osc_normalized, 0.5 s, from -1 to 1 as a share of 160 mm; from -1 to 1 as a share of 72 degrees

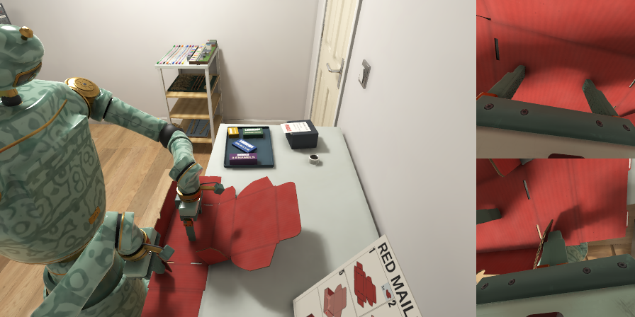R 412 -156 879, 17 20 -96, 5 -98 -20, 0. L 465 21 855, 0 0 -100, 3 -100 0, 98. Base. Camera 678 -559 1552, -10 80 -60, 99 10 -3

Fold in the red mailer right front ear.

[-0.040, 0.380, 0.012, -0.008, 0.123, 0.024, 0.98, 0.000, 0.000, 0.000, 0.000, 0.000, 0.000, -0.79, 0.000, 0.000, 0.000]
